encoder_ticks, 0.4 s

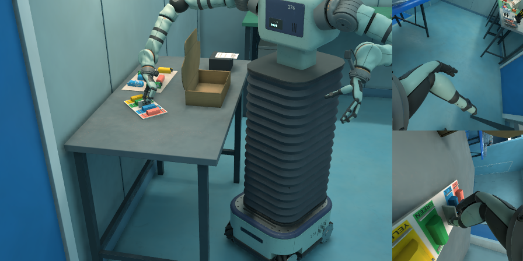R joints 58 74 -102 74 6 33 5, 486 -421 34, 54 -8 -84, 14 99 0, 5, tips 13 30 105, 18 48 105, 4 48 106. L joints -30 66 28 134 71 -74 143, 358 423 237, 59 -52 -61, -31 -85 43, 81, tips 13 10 103, 18 -89 104, 3 -89 105. Torso joints 317. Base. Camera 1573 1087 876, -60 -65 -47, -73 69 -2
2703,2895,883,2891,2120,2426,2102,5,13,30,105,18,48,105,4,48,106,1708,2802,2363,3577,2861,1209,3674,81,13,10,103,18,-89,104,3,-89,105,317,0,0,2048

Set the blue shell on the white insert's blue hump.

2702,2896,884,2894,2121,2424,2101,19,13,24,105,18,55,105,4,55,106,1708,2802,2364,3577,2861,1209,3674,81,13,10,103,18,-89,104,3,-89,105,317,0,0,2048
